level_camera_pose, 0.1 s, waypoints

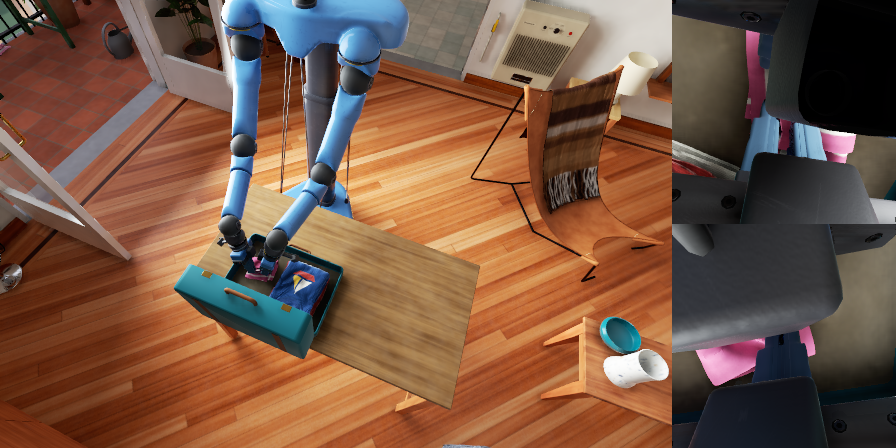R -281 1274 570, 23 91 -33, -21 -29 -93, 2. L -225 1278 569, -29 95 -9, 22 15 96, 14. Base. Camera 1310, 4 85 53, 100 -4 0
R430818392523591467479471407002 L444820392471595491522515596014 B500500500

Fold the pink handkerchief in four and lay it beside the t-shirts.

R430819392523591467479471407016 L444820391471595492522515596019 B500501500
